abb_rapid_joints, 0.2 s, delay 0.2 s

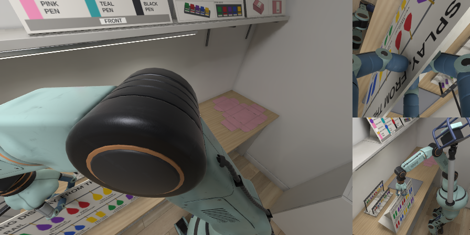R joints -55 23 86 -7 68 58, 308 421 296, 0 -1 -100, 100 -1 0, 0, tips 0 -12 133, 6 3 132, -5 3 133. Torso joints 284. Base. Camera 42 167 739, 61 -38 -70, -53 -85 0
MoveAbsJ [-54.6,22.7,85.8,-6.7,68.0,57.8], vmax, fine, tool0;
g_MoveTo 0.1;
Set_thumb [0.0,-12.0,132.6];
Set_index [5.9,2.8,132.3];
Set_middle [-4.8,2.7,132.7];
Set_torso [284.4];
Set_base [0.0,0.0,0.0];

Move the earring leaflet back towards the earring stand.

MoveAbsJ [-53.7,28.6,81.0,-6.6,66.5,57.0], vmax, fine, tool0;
g_MoveTo 0.0;
Set_thumb [0.0,-2.0,125.6];
Set_index [-8.0,-5.2,120.3];
Set_middle [9.9,-5.4,119.7];
Set_base [0.1,0.0,0.0];
